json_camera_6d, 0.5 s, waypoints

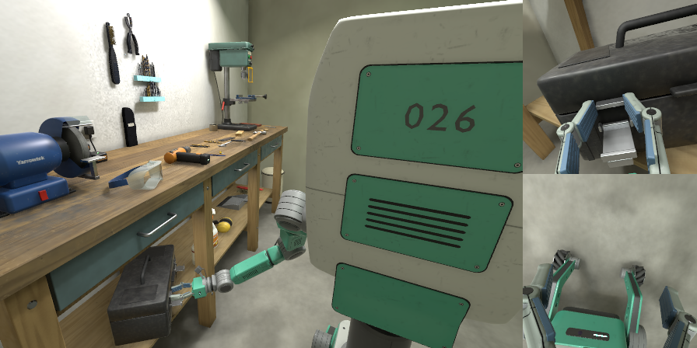R 526 456 1103, -3 95 30, 90 16 -42, 116. L -373 509 1071, -97 16 -20, -24 -30 92, 36. Base. Camera 958, 3 -95 -31
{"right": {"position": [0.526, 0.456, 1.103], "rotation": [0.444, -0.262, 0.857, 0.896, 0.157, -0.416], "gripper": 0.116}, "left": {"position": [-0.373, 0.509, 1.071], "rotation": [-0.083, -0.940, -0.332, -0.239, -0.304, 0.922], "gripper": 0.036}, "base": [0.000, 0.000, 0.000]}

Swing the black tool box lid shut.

{"right": {"position": [0.526, 0.456, 1.103], "rotation": [0.444, -0.262, 0.857, 0.896, 0.158, -0.415], "gripper": 0.116}, "left": {"position": [-0.370, 0.511, 1.073], "rotation": [-0.094, -0.937, -0.336, -0.239, -0.306, 0.922], "gripper": 0.056}, "base": [0.000, 0.000, 0.000]}
